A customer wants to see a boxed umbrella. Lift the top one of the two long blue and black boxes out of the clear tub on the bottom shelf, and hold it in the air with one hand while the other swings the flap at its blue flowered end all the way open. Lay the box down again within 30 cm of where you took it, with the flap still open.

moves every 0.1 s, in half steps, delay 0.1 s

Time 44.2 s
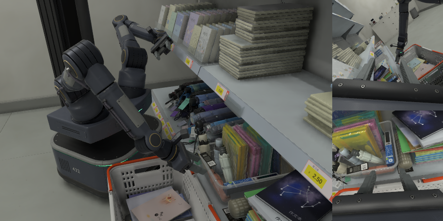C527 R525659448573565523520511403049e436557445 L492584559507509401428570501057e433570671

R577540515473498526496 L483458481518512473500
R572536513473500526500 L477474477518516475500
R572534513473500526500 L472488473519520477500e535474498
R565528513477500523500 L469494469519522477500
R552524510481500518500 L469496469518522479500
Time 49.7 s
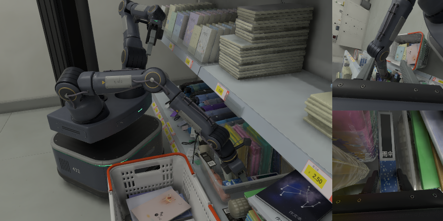C527 R567692461547588493519483403041e484594495 L479576544486548413474583550057e445547661

R503502499504502499500
hold
hold
R500498500500500500496
hold
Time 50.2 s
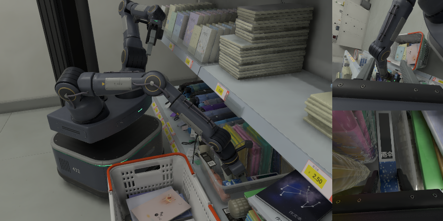C527 R568694461547588496517486402041e484596494 L479576544486548413474583550057e445547661

R498498499500500500496
hold
R500498500
R500498500500500500496
hold
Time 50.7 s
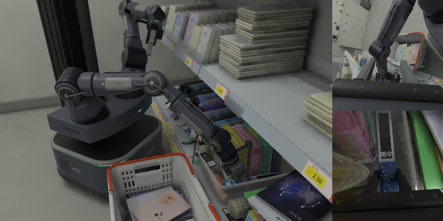C527 R568694461547588496517486402037e484596494 L478576544486548413474583550057e445547661

R500500500500500500496
R500500500500500500505
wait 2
R500478500
R498454499
R497438497498500499505 L498498499
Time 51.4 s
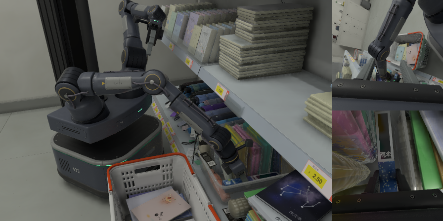C527 R568691460547588496517487402034e484595494 L479576544486548413474583550057e445547661

R491432495
R480428491
R466426488
R439438480e474412490
R415452476e463408478
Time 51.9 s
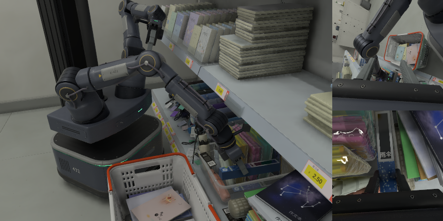C527 R562673458547588495517486403034e482578495 L479576544486548413474583550057e446547661

R403462473e455414465
R400462476502500501500e447416457
R399458485504502499500e439418457
R403452497511502500500e433424463
R413442517519506501500
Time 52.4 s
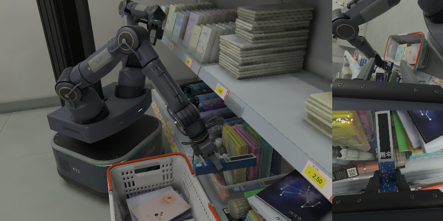C527 R536662453547588497516488402034e468553486 L479576544486548413474583550057e446547661

R421432535526510499500
R431428549530510498500
R433426555533510497500
R435424557535512498500
R435424555535512498500
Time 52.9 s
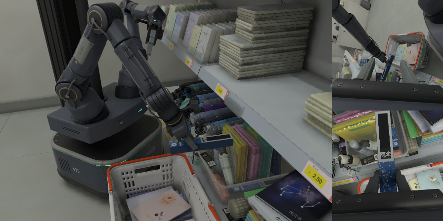C527 R516644464549586515508513401034e448534483 L478576544486548413474583550057e446547661

R439424557534512500500
R442420560534512500500
R446418561535512498500
R450418563533512497500 L496498499501500498500
R455416566535510498500 L486498484506504494500
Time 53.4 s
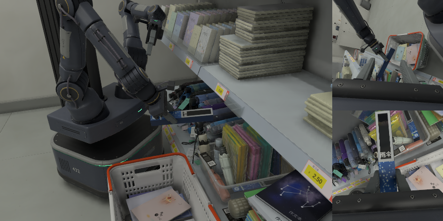C527 R500623480554577535497543410034e425522486 L478576543486548413474583550057e446547661

R459416566535510498500 L476498468512508490500
R461414567535512498500 L466496452518512485500
R463414567532512499500 L457496442521516482500
R465416566530510498500 L453494436522518480500
R469422561529510498500 L455496437522516480500
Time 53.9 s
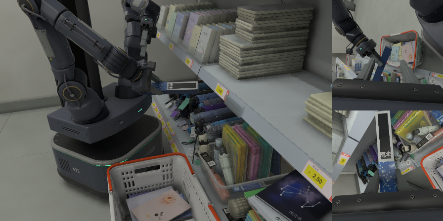C527 R489601498559563550489568427034e396518487 L470575532484562423490576564057e452537652

R475436551524508498500 L460504441522516480500
R483456534518504498500 L468512452521516482500
R491476518511502498500 L482520468518514485500
L492522482512510490500
L496514492
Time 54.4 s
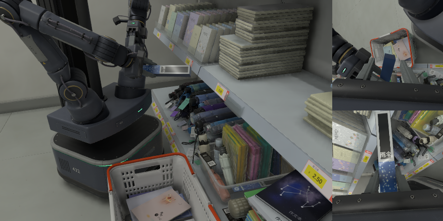C527 R484588507563553557487579440034e378522483 L462578519486578439511562577057e462524634

L499504497501502498500
hold
hold
hold
L499500502
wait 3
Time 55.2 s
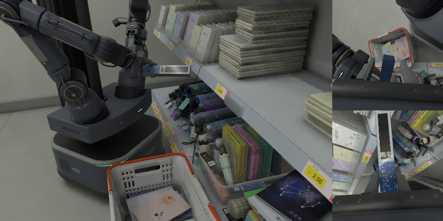C527 R484588507563553557487579440034e378522483 L462580519486579440513561578057e464523631

L498512495499502497497
L496526488499506496500
L495532483499506496500
L496532482499504496500
L496528482499502497497
